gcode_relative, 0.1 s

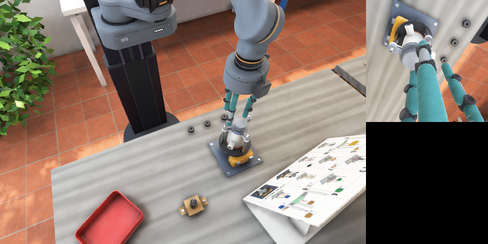R 569 196 1044, -1 -1 -100, -38 -92 1, 53. Base. Camera 894 -88 1581, -55 20 -81, 39 92 -4

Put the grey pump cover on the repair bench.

G91 G1 X6.0 Y4.2 Z-6.4 A0.1 B0.0 C-2.5 S53.4
